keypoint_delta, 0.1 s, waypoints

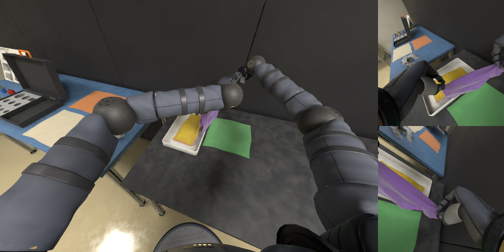R 185 395 617, 0 100 10, -83 -5 55, 0, tips 16 39 123, 17 54 124, 7 45 63, -10 43 56, -22 41 51. L 73 372 453, 17 93 34, 83 5 -56, 0, tips 11 -42 125, 17 -55 127, 6 -45 63, -10 -43 56, -22 -42 51. Base. Head -8 46. Camera 582, 0 72 69, 100 0 0

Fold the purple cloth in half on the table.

R501500500500500500500500500t502515494i502485493m500500500r500500500l500500500 L502499499499500500499500500t506475489i504527487m500500501r500500500l501501501 B500500400 E504500
